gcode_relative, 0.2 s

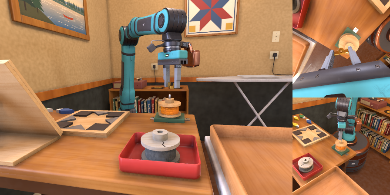R 706 254 950, 1 0 -100, -81 -59 0, 43. Camera 1331 155 1023, -98 0 -19, 1 100 -3

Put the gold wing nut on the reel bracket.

G91 G1 X-11.3 Y-0.9 Z-0.1 A0.0 B0.1 C20.7 S33.0
